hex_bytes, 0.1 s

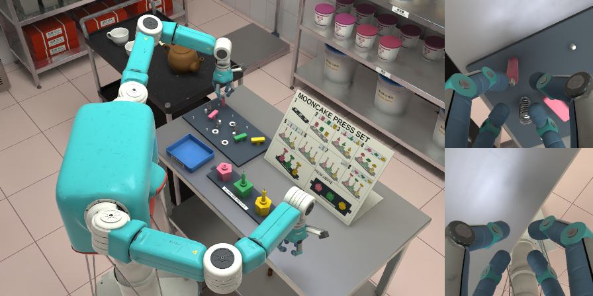R 199 1236 812, -1 100 0, -92 -1 -39, 27, tips 0 -20 123, 20 0 123, 0 20 123, -20 0 123. L -3 1247 1577, 1 100 -1, 85 -1 -53, 29, tips 0 21 123, 21 0 123, 0 -21 123, -21 0 123. Base. Camera 1339, 0 71 71, 100 1 0

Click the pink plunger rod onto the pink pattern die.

800800800800800800C9980080080080080080080080080080080080081A7E184C800800800C4C800800800800800800800800800800800800800800800
